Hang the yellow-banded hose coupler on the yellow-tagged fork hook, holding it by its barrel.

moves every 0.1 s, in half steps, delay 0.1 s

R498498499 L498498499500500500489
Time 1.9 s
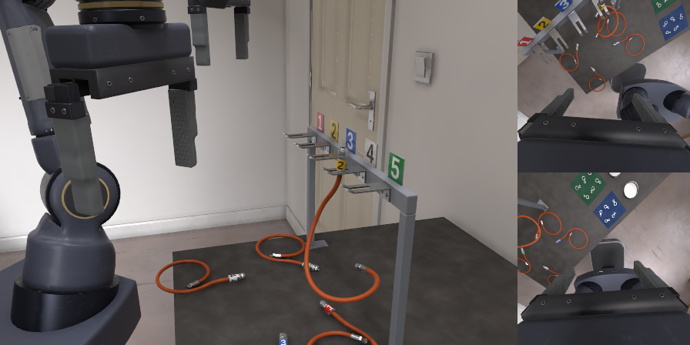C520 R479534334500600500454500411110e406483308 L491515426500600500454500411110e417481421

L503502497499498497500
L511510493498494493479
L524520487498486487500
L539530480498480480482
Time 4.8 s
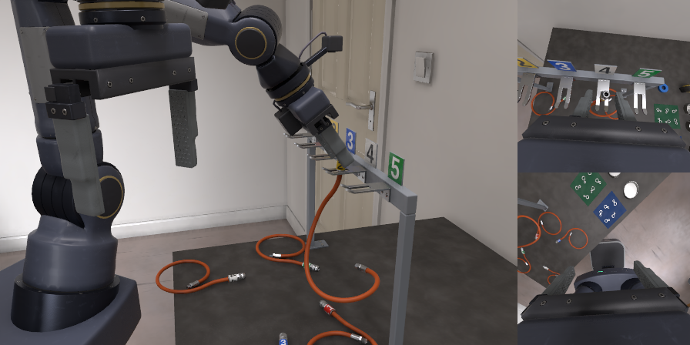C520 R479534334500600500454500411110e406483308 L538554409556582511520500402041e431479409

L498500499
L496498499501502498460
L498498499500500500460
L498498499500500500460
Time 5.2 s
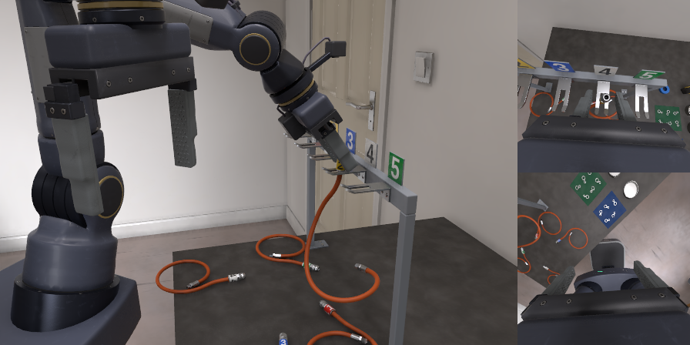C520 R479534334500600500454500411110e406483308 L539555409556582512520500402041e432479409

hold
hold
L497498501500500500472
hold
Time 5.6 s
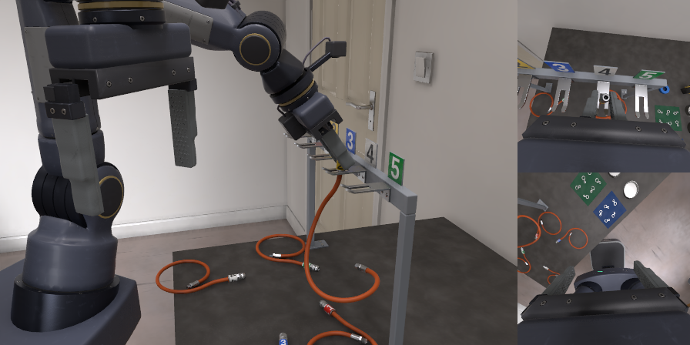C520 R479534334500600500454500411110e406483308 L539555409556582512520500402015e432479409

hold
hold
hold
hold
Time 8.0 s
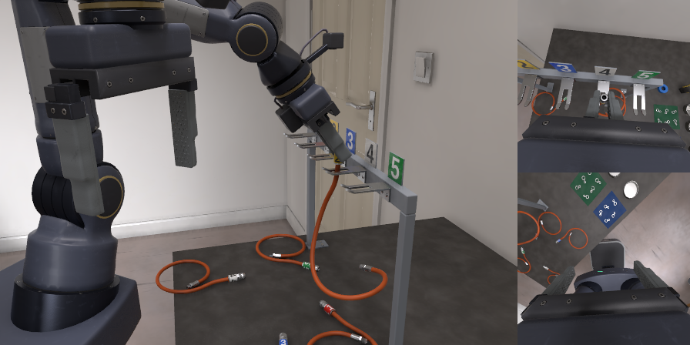C520 R479534334500600500454500411110e406483308 L537551409556582511520500402013e429479409

L434496494
L440498522
L449500555
L461500584
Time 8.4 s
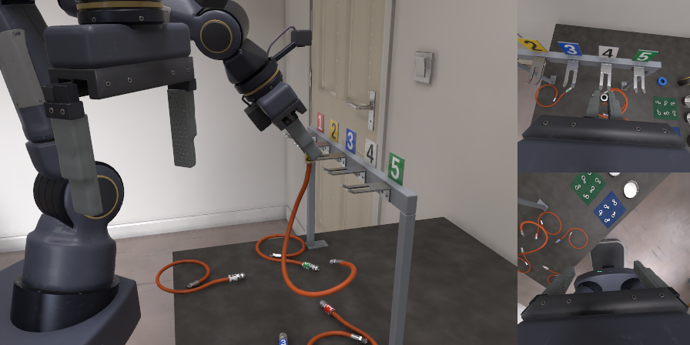C520 R479534334500600500454500411110e406483308 L525550409556582512520500402013e416480407

L471500596
L477498604
L479498605
L485500592
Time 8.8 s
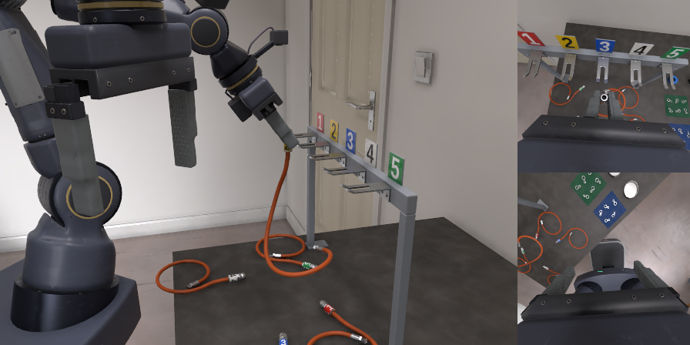C520 R479534334500600500454500411110e406483308 L518550427556582511520499402013e410482412

L493500582
L504500561
L512500540
L509500518
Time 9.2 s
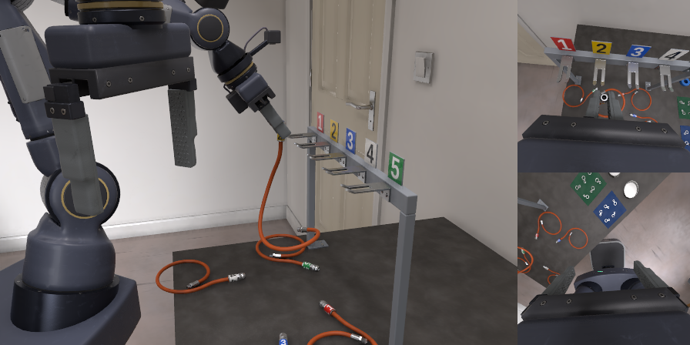C520 R479534334500600500454500411110e406483308 L517551444556582511520500402013e411482417

hold
hold
hold
hold
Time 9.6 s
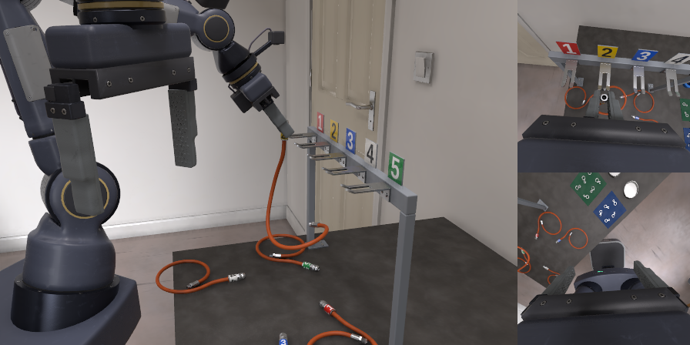C520 R479534334500600500454500411110e406483308 L518551446556582512520500402013e413481418

hold
hold
hold
hold
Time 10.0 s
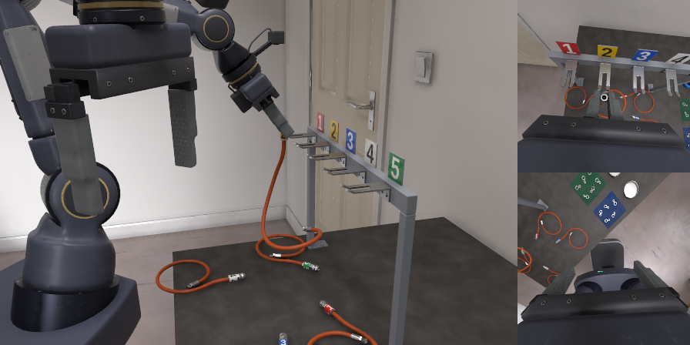C520 R479534334500600500454500411110e406483308 L518551446556582512520500402013e413481418

hold
L506496500
L518496502
L528498503
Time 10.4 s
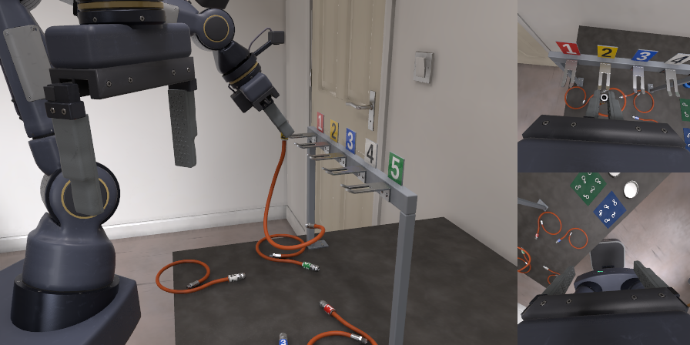C520 R479534334500600500454500411110e406483308 L519551446556582512520500402013e414481419

L532500505
L533498507
L533500507
L528504505
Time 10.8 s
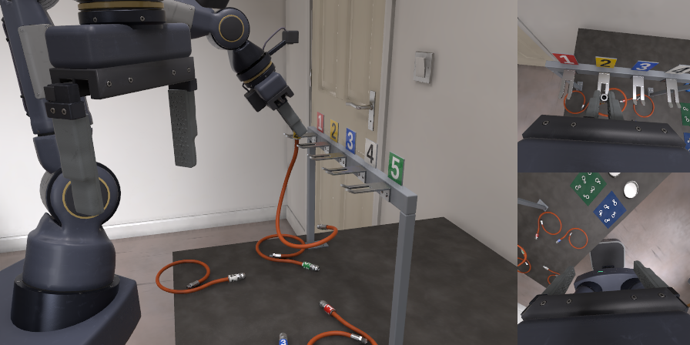C520 R479534334500600500454500411110e406483308 L526551447556582512520500402013e420481422

L522510503
L510514501
L502514501
hold
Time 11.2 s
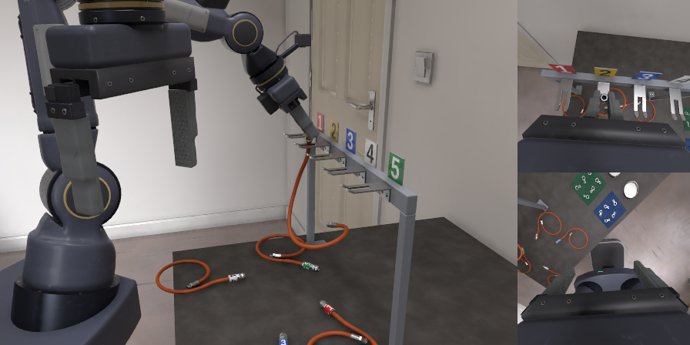C520 R479534334500600500454500411110e406483308 L531553448556582512520500402013e425481425

L496500499
L496498499
hold
hold
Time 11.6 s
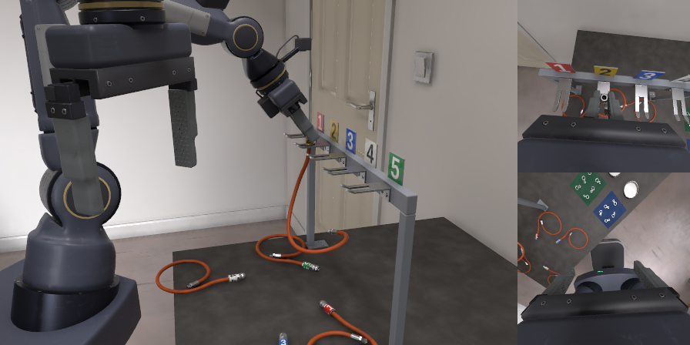C520 R479534334500600500454500411110e406483308 L531554448556582512520500402013e426481425

hold
hold
hold
hold
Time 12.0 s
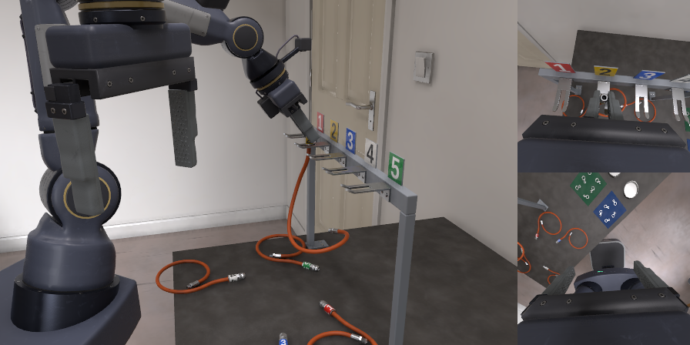C520 R479534334500600500454500411110e406483308 L531555448556582512520500402013e426481425

hold
hold
L498498499500500500529
hold
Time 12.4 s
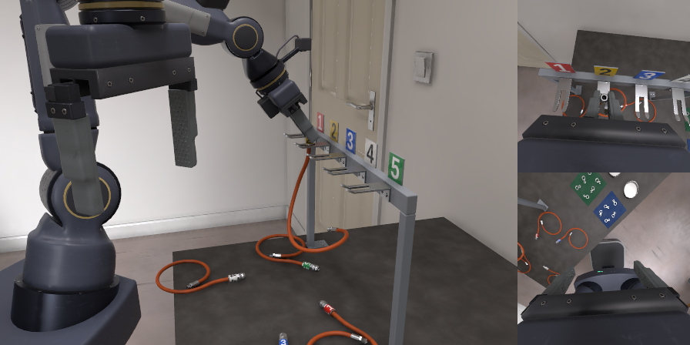C520 R479534334500600500454500411110e406483308 L531555448556582512520500402013e426481425

hold
L496498499
hold
hold
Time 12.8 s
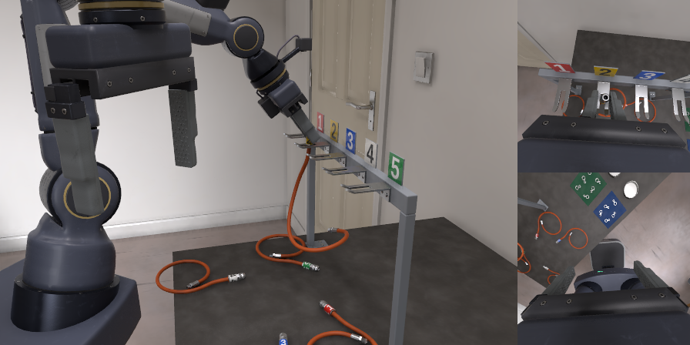C520 R479534334500600500454500411110e406483308 L531555448556582512520500402027e426481425

hold
hold
L494492498
L488484498
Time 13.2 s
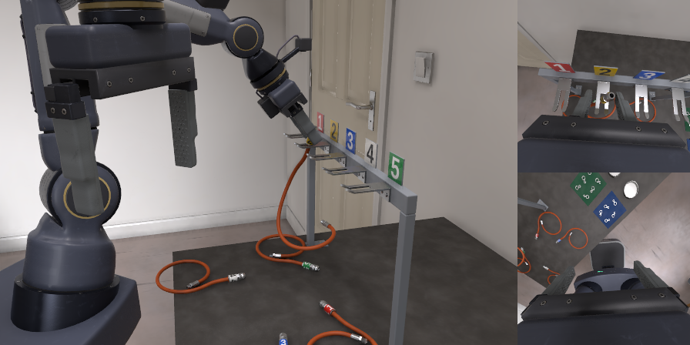C520 R479534334500600500454500411110e406483308 L531555448556582512520500402042e426481425

L476468496e474498476
L467454493
L457440489
L451430489
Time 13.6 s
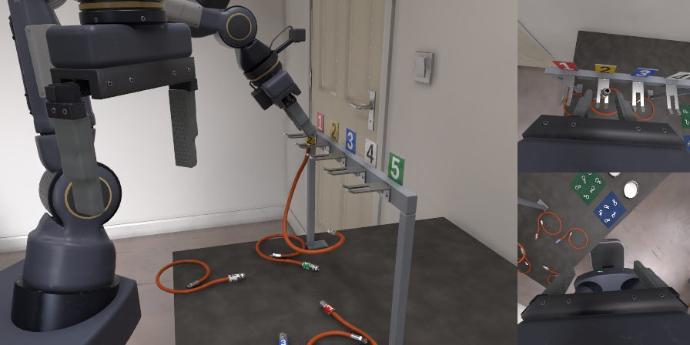C520 R479534334500600500454500411110e406483308 L527549448556582512520500402042e421480421

L450428491
L455434491
L460446493
L472462495
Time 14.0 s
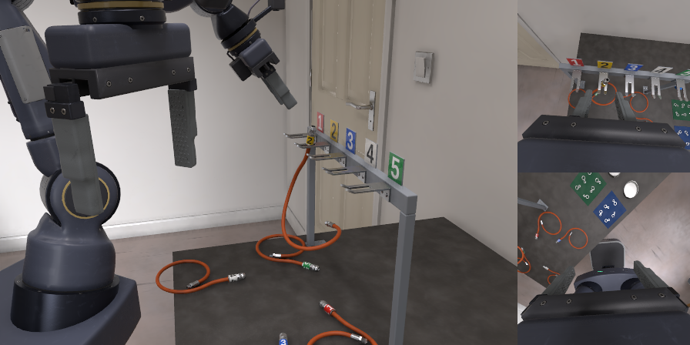C520 R479534334500600500454500411110e406483308 L518535446556582512520500402042e410482416

L482476496
hold
hold
hold
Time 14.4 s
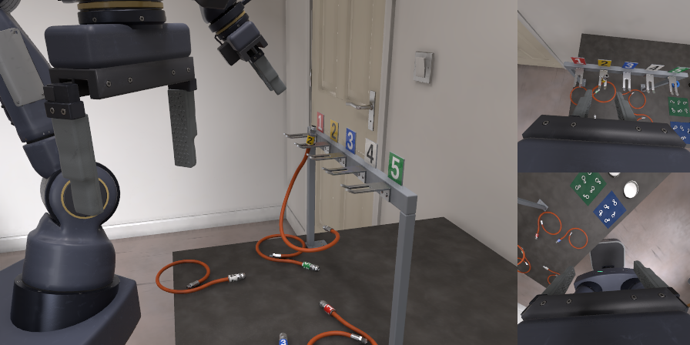C520 R479534334500600500454500411110e406483308 L514530445556582512520500402042e406483414

hold
hold
hold
hold
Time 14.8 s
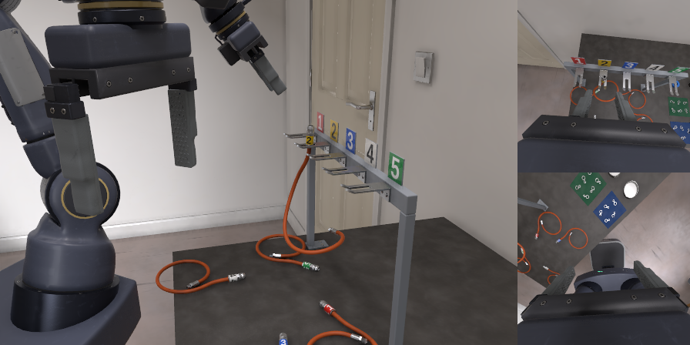C520 R479534334500600500454500411110e406483308 L514530445556582512520500402042e407483414

hold
hold
hold
hold
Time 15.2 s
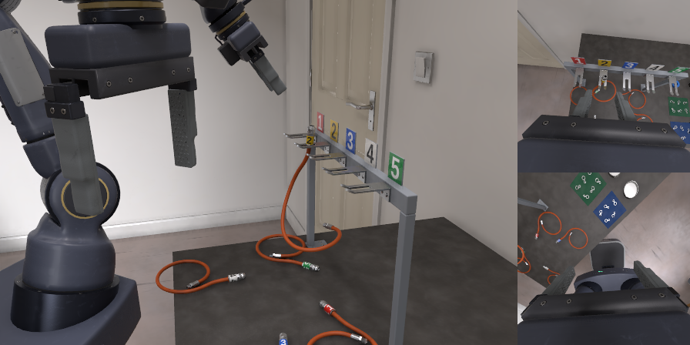C520 R479534334500600500454500411110e406483308 L514530445556582512520500402042e407483414

hold
hold
hold
hold
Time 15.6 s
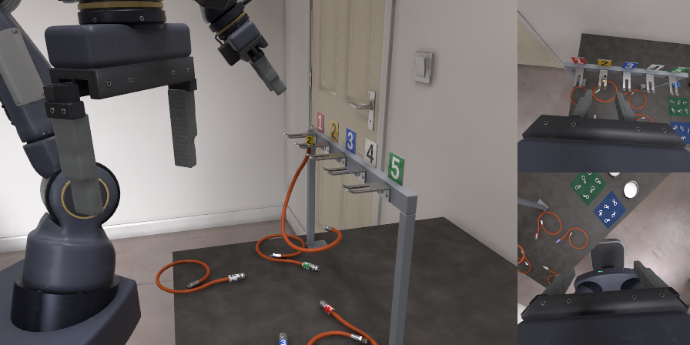C520 R479534334500600500454500411110e406483308 L514530445556582512520500402042e407483414

hold
hold
hold
hold
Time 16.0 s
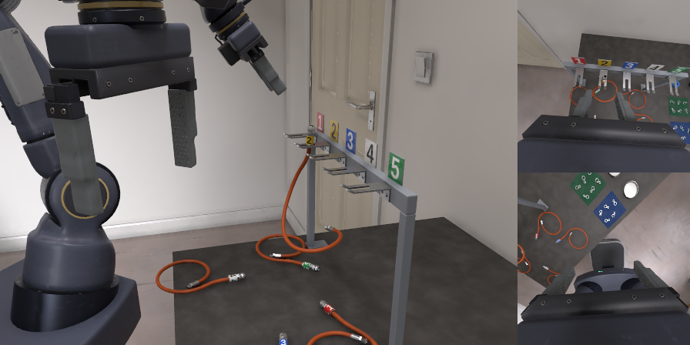C520 R479534334500600500454500411110e406483308 L514530445556582512520500402042e407483414

hold
hold
hold
hold
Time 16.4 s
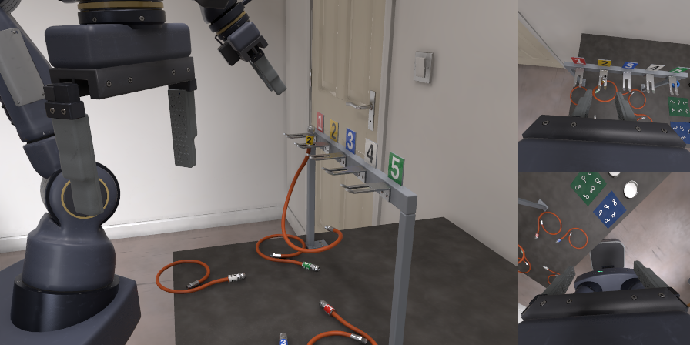C520 R479534334500600500454500411110e406483308 L514530445556582512520500402042e407483414

hold
hold
hold
hold
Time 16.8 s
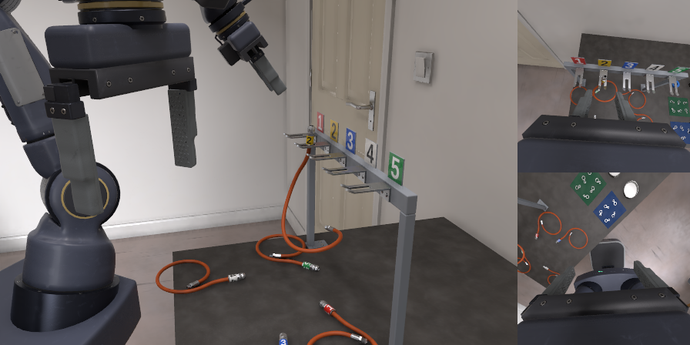C520 R479534334500600500454500411110e406483308 L514530445556582512520500402042e407483414

done
